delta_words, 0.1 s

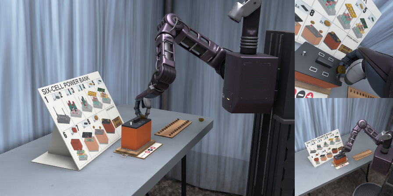R -7 383 1296, 1 100 0, -76 0 64, 18, tips 12 24 104, 21 54 106, 4 54 105, -8 34 50, -18 33 45. Base. Camera 505, 1 23 97, 100 -3 0

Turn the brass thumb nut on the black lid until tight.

R left 1 up 1 near 1 cw 30 close 15t502513496i498492498m500493497r500500499l500501499
